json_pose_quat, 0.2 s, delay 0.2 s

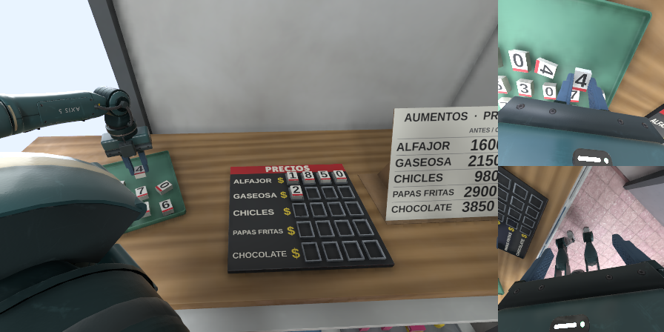R 396 -129 273, 0 0 -100, 0 -100 0, 110. L 293 635 56, 1 1 -100, 87 -50 1, 27. Base. Head 40 40. Camera 94 55 508, 59 49 -64, 64 -77 0
{"right": {"position": [0.396, -0.129, 0.273], "rotation": [0.000, -1.000, 0.001, 0.000], "gripper": 0.110}, "left": {"position": [0.293, 0.635, 0.056], "rotation": [0.001, 0.865, 0.502, 0.008], "gripper": 0.027}, "base": [0.000, 0.000, 0.000], "head": [0.699, 0.700]}

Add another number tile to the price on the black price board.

{"left": {"position": [0.345, 0.556, 0.071], "rotation": [0.003, 0.879, 0.476, 0.004], "gripper": 0.000}}
